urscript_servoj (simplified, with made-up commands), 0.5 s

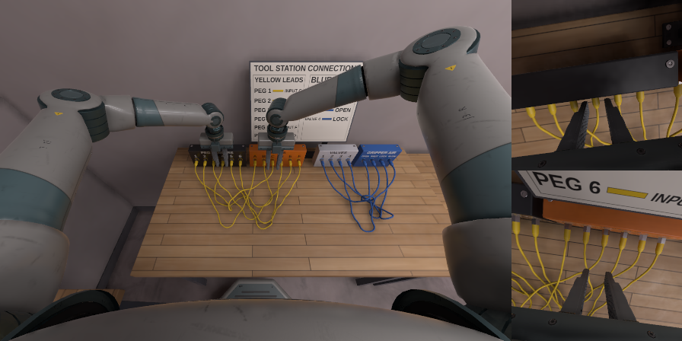R joints 101 16 -126 95 99 -57 72, 608 -73 117, -1 0 -100, 0 -100 0, 29. L joints 86 26 -111 83 89 -67 58, 665 156 67, 0 0 -100, 0 -100 0, 30. Torso joints 834. Base. Head 0 52. Camera 134 0 701, 61 0 -79, 0 -100 0
right: servoj([1.7577, 0.2869, -2.1947, 1.6522, 1.7317, -0.9939, 1.2648])
right: rq_move(196)
left: servoj([1.5077, 0.4534, -1.9433, 1.4466, 1.5614, -1.1663, 1.0057])
left: rq_move(195)
set_torso([0.834])
set_base([0.000, 0.000, 0.0000])
set_head([-0.0012, 0.9083])

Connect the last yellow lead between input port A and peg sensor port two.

right: servoj([1.8522, 0.3266, -2.1793, 1.8437, 1.7183, -1.0113, 1.3965])
left: servoj([1.6732, 0.5938, -1.9370, 1.8970, 1.5531, -1.2509, 1.2908])
set_base([0.000, 0.000, -0.0002])
